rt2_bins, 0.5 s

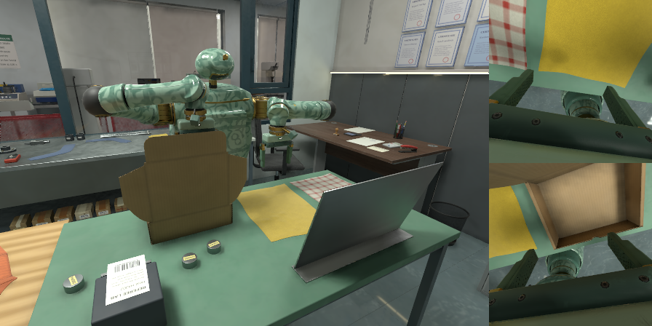R 422 -152 217, 0 0 -100, 0 -100 0, 110. L 372 176 133, 0 0 -100, 0 -100 0, 110. Base. Camera 1203 -308 475, -87 36 -34, 38 92 1

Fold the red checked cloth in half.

0 128 128 128 128 128 128 0 128 128 128 128 128 128 0 108 222 135
